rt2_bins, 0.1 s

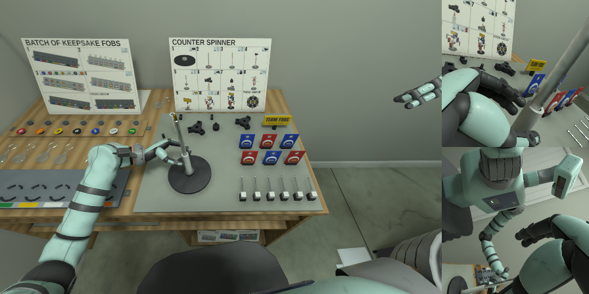R 313 -411 351, 14 59 -80, -56 71 43, 81, tips 13 -10 103, 18 89 104, 3 90 105. L 421 36 112, -47 -82 -31, -87 49 3, 31, tips 13 -17 105, 20 -61 106, 5 -61 106. Base. Head -10 48. Camera 109 -16 552, 60 -12 -79, -18 -98 1

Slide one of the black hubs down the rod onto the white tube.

0 128 128 128 128 128 128 0 128 128 128 128 128 128 128 128 128 133 134 131 130 126 126 157 128 128 128 128 128 128 128 128 128 128 128 128 128 128
